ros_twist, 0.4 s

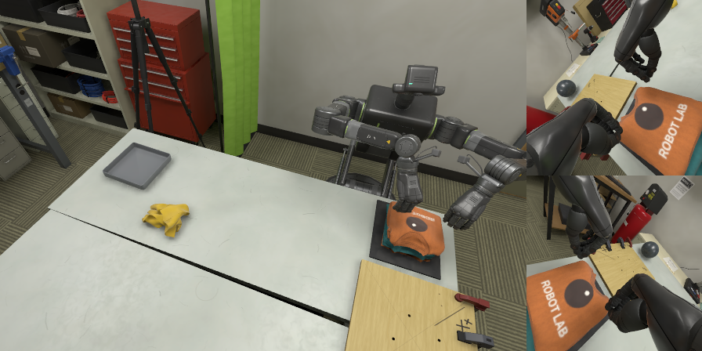R 580 66 193, -3 0 -100, 88 47 -3, 0, tips 13 43 122, 23 50 125, 3 50 125, -13 51 122, -28 52 109. L 583 212 191, -4 0 -100, -85 53 3, 0, tips 14 -44 123, 22 -52 126, 4 -50 125, -13 -51 121, -27 -53 110. Base. Camera 1356 -199 1026, -65 -21 -73, -34 94 2

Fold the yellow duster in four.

right_twist: {linear: {x: 0.000, y: 0.000, z: -0.001}, angular: {x: 0.00, y: 0.00, z: 0.00}}
right_gripper: {position: 0.000}
right_thumb: {thumb_x: 0.000, thumb_y: 0.000, thumb_z: 0.000}
right_index: {index_x: 0.000, index_y: 0.000, index_z: 0.000}
right_middle: {middle_x: 0.000, middle_y: 0.000, middle_z: 0.000}
right_ring: {ring_x: 0.000, ring_y: 0.000, ring_z: 0.000}
right_little: {little_x: 0.000, little_y: 0.000, little_z: 0.000}
left_twist: {linear: {x: 0.000, y: 0.000, z: 0.001}, angular: {x: 0.00, y: 0.00, z: 0.00}}
left_gripper: {position: 0.000}
left_thumb: {thumb_x: 0.000, thumb_y: 0.000, thumb_z: 0.000}
left_index: {index_x: 0.000, index_y: 0.000, index_z: 0.000}
left_middle: {middle_x: 0.000, middle_y: 0.000, middle_z: 0.000}
left_ring: {ring_x: 0.000, ring_y: 0.000, ring_z: 0.000}
left_little: {little_x: 0.000, little_y: 0.000, little_z: 0.000}
cmd_vel: {linear: {x: 0.007, y: -0.077}, angular: {z: 0.001}}
